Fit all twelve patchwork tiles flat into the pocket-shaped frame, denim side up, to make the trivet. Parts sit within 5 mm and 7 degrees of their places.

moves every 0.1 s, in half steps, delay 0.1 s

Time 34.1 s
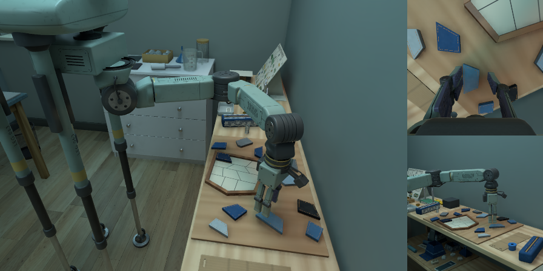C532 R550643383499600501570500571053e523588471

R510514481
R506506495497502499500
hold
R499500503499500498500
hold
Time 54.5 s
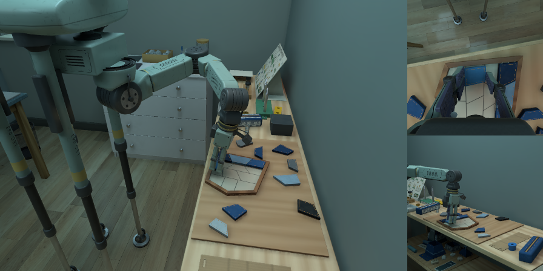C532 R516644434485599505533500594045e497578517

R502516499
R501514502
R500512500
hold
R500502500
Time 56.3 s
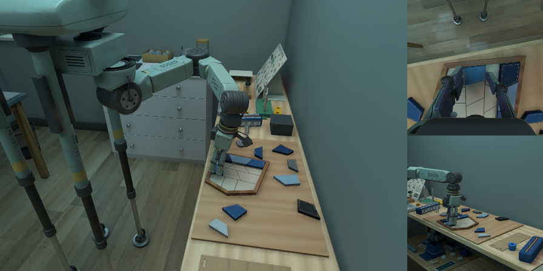C532 R516645434485599505533500594051e497580516

R513486491497518499508
R528484481492540497500
R542484472489562497500
R553488463487580498500
R559494458487590496500
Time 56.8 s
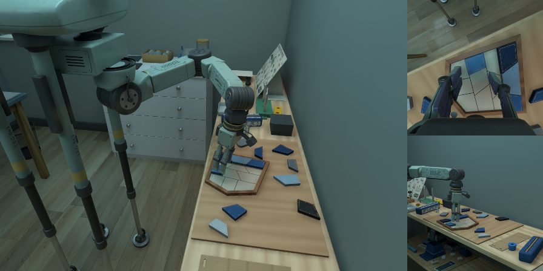C532 R522641430487599504560504580059e501580513

R564496455487598493500
R564496455489600492500
R564498455489600492500
R566500454491600491500
R567500456493598490500
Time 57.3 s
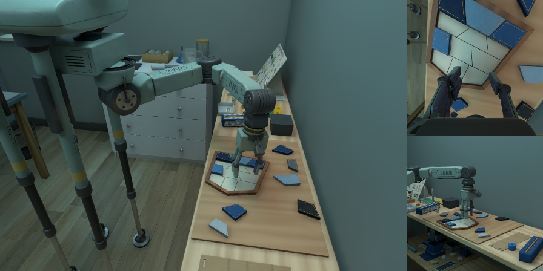C532 R540640418495600501600505502059e510584501

R564500455494600489500
R564502455495600487500
R564504455498598488500
R566504454500600487500
R565506457500600487500
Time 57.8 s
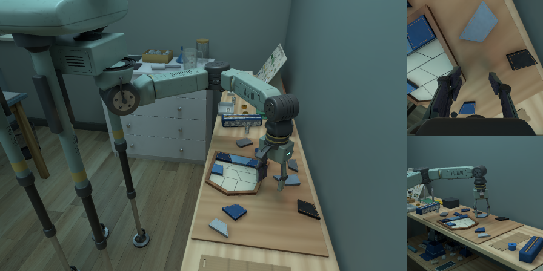C532 R558640406503600497561496420059e517585489

R565506457502600486500
R564508458503596485500
R556510460506586486500
R548510466506574486500
R532510479503550489500
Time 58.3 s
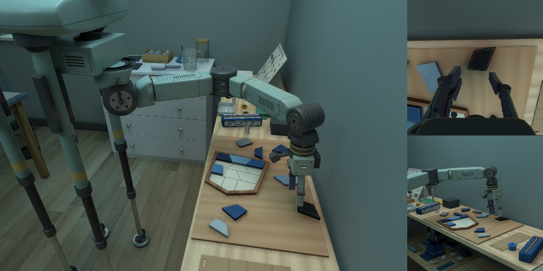C532 R575642394511599494475497403059e522586475

R517510489502526495500
R509508495501512497500
hold
hold
hold
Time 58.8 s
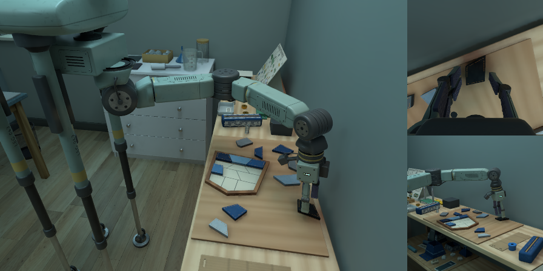C532 R580645390514599493450500413059e522587471

R500504500
R499510498e499514503
R501514497
R504516498
R502516499
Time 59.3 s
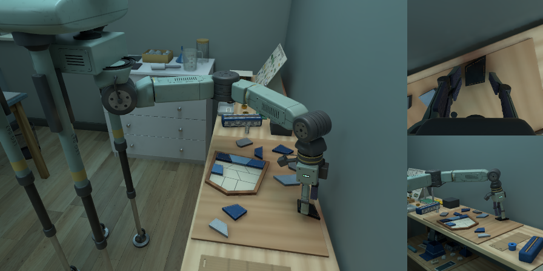C532 R580646390514599492451500413059e522588471

R502512499
R502508499
hold
hold
R500500500500500500482
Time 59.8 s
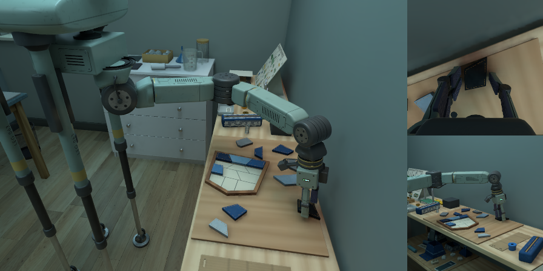C532 R580649390514599493451500413059e523590471

hold
hold
hold
hold
hold
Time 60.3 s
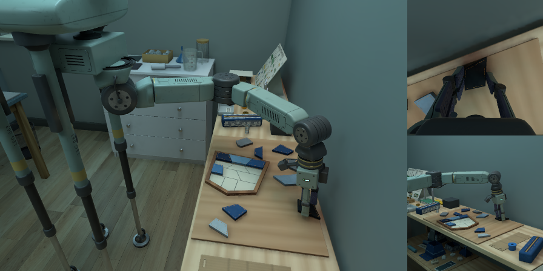C532 R580649390514599493451500413046e523590471

R500498500
R500492500500500500494
R498484501
R492472506
R484464513500498500500
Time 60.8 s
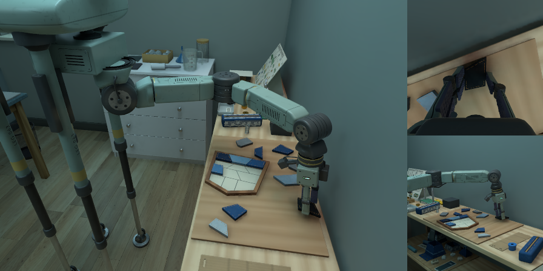C532 R580647390514599493451500413045e523589471

R466464527500496500500
R448470539498494501500
R430480552498494501500
R419492560501492502500
R417498561501492502500
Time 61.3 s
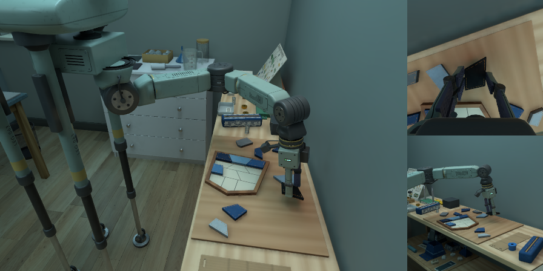C532 R566639400515599492455500411044e519585484

R416500564501492502500
R414502565501492502500
R413504563500492504500e454506571
R415508562500492504500e450510569
R419510560501492502500e449510563
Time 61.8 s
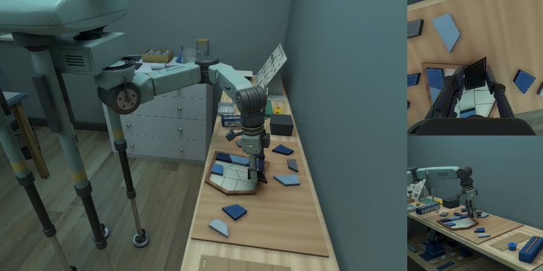C532 R543639418515599493462500407044e507584506

R428510556501494502500
R438512546501494502500
R458516531
R477514517501498502500
R490510507
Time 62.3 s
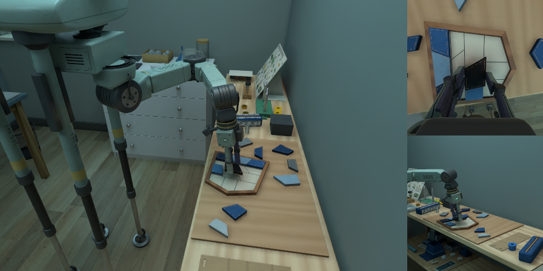C532 R527643430515599495467500406044e494586520

hold
hold
hold
R501504502
R501508502
R500514500
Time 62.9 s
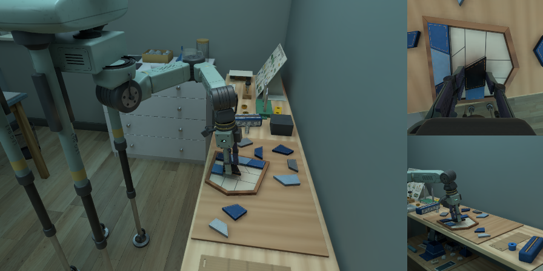C532 R526644431515599495467500406044e493587521

R500516500
R500514500
R500510500
R500506500
hold
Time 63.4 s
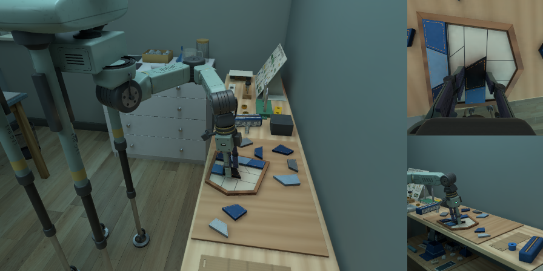C532 R526648431515599495467500406044e493589521

hold
hold
R500500500500500500510
R500500500500500500506
hold
hold
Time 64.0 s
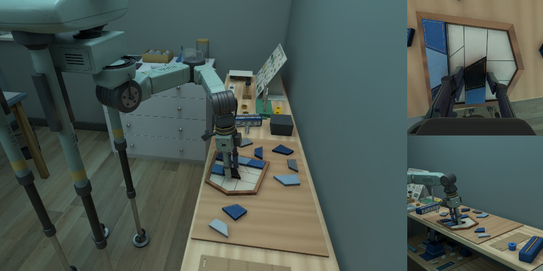C532 R526648431515599495467500406050e493589521

R500498500
R500492500
R500488500
R500486500
R504486500500496500500
R514482502498488501500
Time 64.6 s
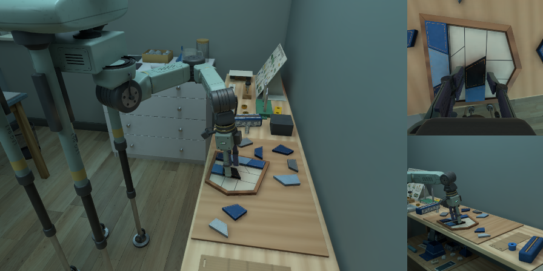C532 R526645431515599495467500406050e493588521

R533480507497472504493
R559482514495450507500
R584486517494430510500
R601492520492416511500
R606498521494410510500e530506471
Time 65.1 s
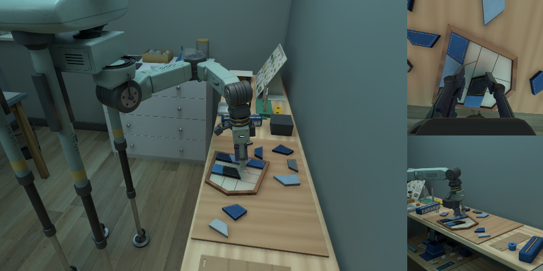C532 R539641433511599496504496400043e496585518

R610502526496406509500
R612504525497404508500
R612506525497404508500
R604510522499412507500
R589512519502424504500
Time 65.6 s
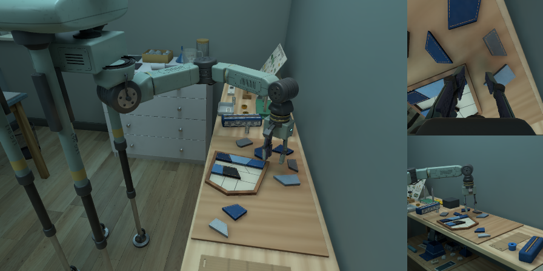C532 R569641440503600498580497441043e506586507

R571514515503440501500
R543516509502462499500
R521514505500482500500
hold
hold
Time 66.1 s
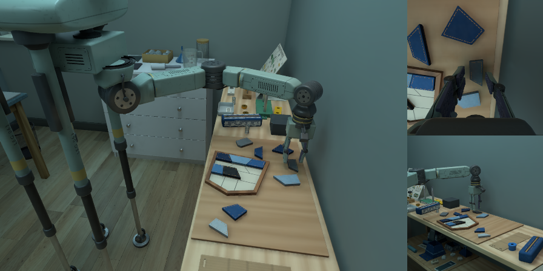C532 R585645443499600500599501484043e513587497

hold
hold
R500506500
R502514499
R502518499
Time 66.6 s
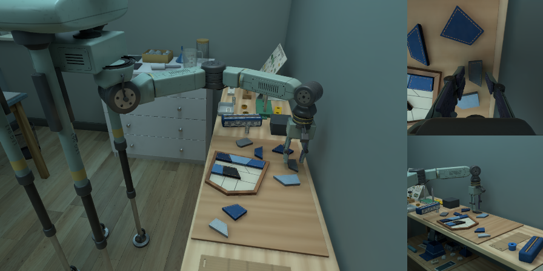C532 R585645443500600500599500484043e513587497

R500516500
R498510501
R500504500500500500482
hold
hold
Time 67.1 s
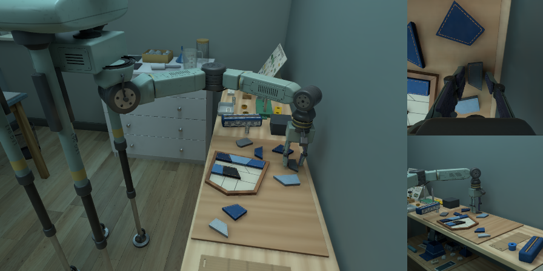C532 R585648443500600500599500484042e513588497

hold
hold
hold
R500500500500500500493
R500494500
R497484499500498500504
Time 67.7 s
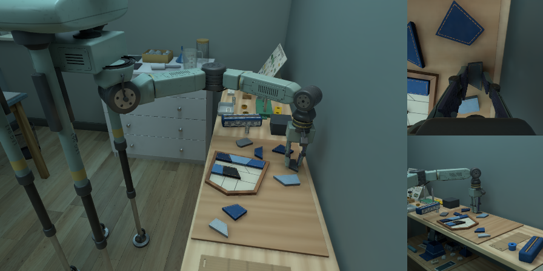C532 R585648443500600500599500484030e513588497

R488472499500494500500
R476464501500486500500
R451464501500468500500
R423470500500452500500e469494548
R399484501500438500500
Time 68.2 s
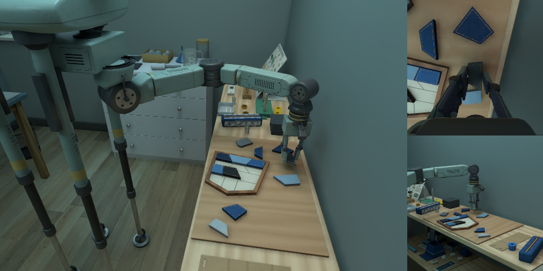C532 R579641443501600500600499497030e510585501

R386496501499430503500
R377500499499424503500
R376502500499422503500
R374506500499422503500
R378508500497426504500
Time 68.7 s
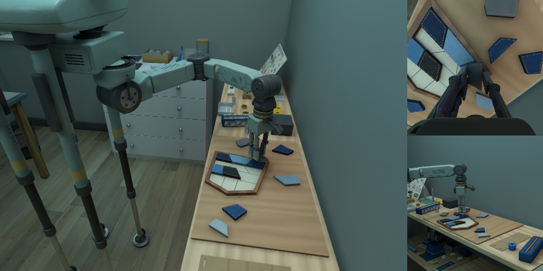C532 R549639443502600500581498559030e497584517

R392510500499434503500
R408512501499442503500e467506524
R438514498499460503500
R466514500499478503500
R486510498499490503500
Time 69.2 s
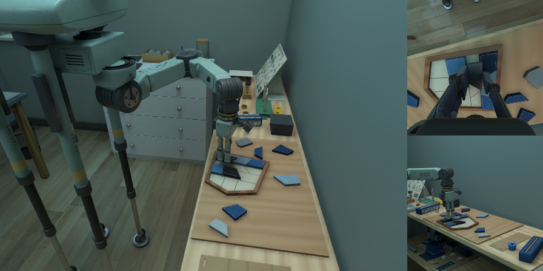C532 R522642443501600500537499593030e486585526

R496504500
hold
hold
R500502500
R500506500
R500510500
